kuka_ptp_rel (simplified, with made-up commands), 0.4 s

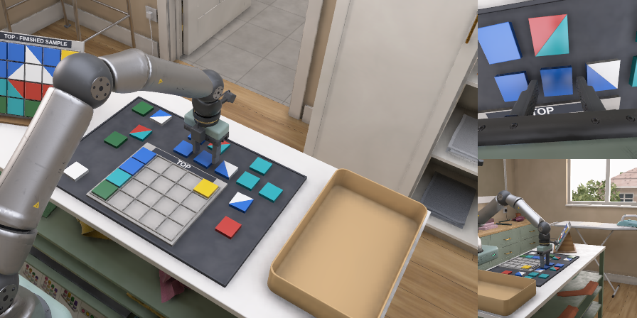R joints -5 48 -14 78 12 56 -8, 661 -33 893, 0 0 -100, -6 -100 0, 54. Torso joints 508. Base. Camera -135 -557 1818, 63 33 -70, 53 -85 7

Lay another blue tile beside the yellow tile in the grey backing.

PTP_REL {A1 0.05, A2 0.44, A3 0.13, A4 0.35, A5 0.09, A6 -0.81, A7 -0.08}
